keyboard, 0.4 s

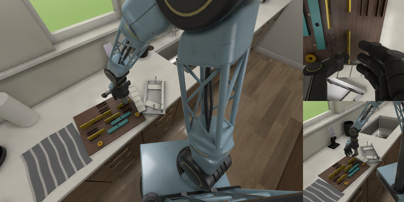R -192 655 460, -15 98 17, -56 -22 80, 17, tips 0 -22 176, 30 19 178, 0 19 178, -30 19 178. Camera 1677, 0 83 56, 100 0 0

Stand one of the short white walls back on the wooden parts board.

> r2
